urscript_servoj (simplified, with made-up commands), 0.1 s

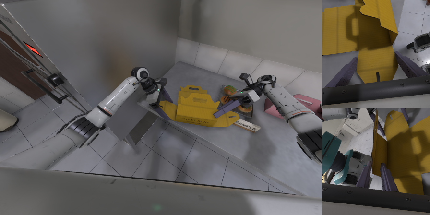R joints 53 36 -44 45 -67 113 -51, 451 -232 86, -43 79 -44, 63 -9 -77, 26. L joints 44 11 -39 76 -118 89 -58, 507 -9 24, -6 -53 -85, -99 11 0, 111. Torso joints 383. Base. Camera 144 6 524, 60 5 -80, 8 -100 0
right: servoj([0.9269, 0.6310, -0.7649, 0.7832, -1.1750, 1.9784, -0.8900])
right: rq_move(203)
left: servoj([0.7719, 0.1898, -0.6849, 1.3221, -2.0578, 1.5489, -1.0079])
left: rq_move(34)
set_torso([0.383])
set_base([0.000, 0.000, 0.0000])

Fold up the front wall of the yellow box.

right: servoj([0.9324, 0.6303, -0.7707, 0.7847, -1.1845, 1.9814, -0.8929])
right: rq_move(189)
left: servoj([0.7794, 0.1863, -0.6873, 1.3077, -2.0508, 1.5552, -1.0258])
left: rq_move(40)
set_base([0.000, 0.000, -0.0002])
